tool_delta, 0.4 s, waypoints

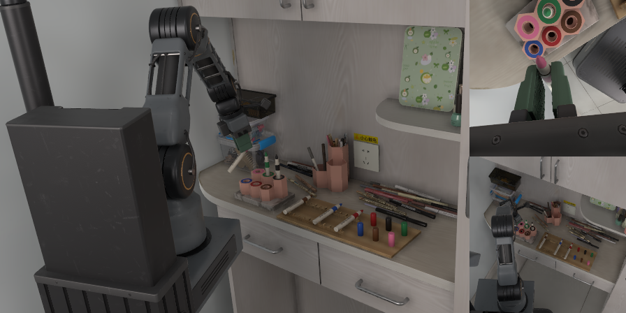R -40 595 1534, 23 97 9, 35 0 -94, 12. Base. Camera 776, -4 38 92, 99 11 0

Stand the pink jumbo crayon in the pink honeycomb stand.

R517485506499542500488 B500500500
